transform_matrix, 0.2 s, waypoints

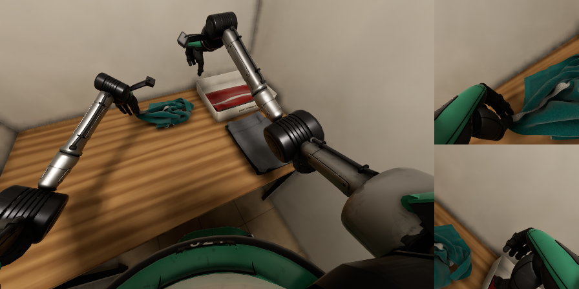R 722 4 234, 21 11 -97, 86 44 24, 46, tips 15 16 124, 21 77 125, 4 77 125, -13 78 122, -28 80 109. L 645 268 99, 6 4 -100, -91 -42 -7, 0, tips 15 -45 122, 21 -59 126, 5 -55 125, -13 -50 121, -28 -52 109. Base. Head -7 49. Camera 139 -9 526, 57 -8 -82, -12 -99 1
right matrix: -0.457 0.864 0.209 0.722 0.889 0.444 0.111 0.004 0.003 0.237 -0.971 0.234; gripper: 0.046; thumb: 0.015 0.016 0.124; index: 0.021 0.077 0.125; middle: 0.004 0.077 0.125; ring: -0.013 0.078 0.122; little: -0.028 0.080 0.109
left matrix: 0.419 -0.906 0.063 0.645 -0.908 -0.417 0.037 0.268 -0.007 -0.073 -0.997 0.099; gripper: 0.000; thumb: 0.015 -0.045 0.122; index: 0.021 -0.059 0.126; middle: 0.005 -0.055 0.125; ring: -0.013 -0.050 0.121; little: -0.028 -0.052 0.109
base: 0.000 0.000 0.000
head: -0.119 0.852

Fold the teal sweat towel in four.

right matrix: -0.455 0.865 0.211 0.721 0.890 0.442 0.109 0.004 0.001 0.237 -0.971 0.233; thumb: 0.015 0.017 0.124; ring: -0.012 0.077 0.122; little: -0.028 0.079 0.109
left matrix: 0.445 -0.893 0.068 0.625 -0.896 -0.443 0.044 0.271 -0.009 -0.081 -0.997 0.109; thumb: 0.020 -0.077 0.102; index: 0.020 -0.034 0.114; middle: 0.005 -0.044 0.120
base: 0.000 0.000 -0.001
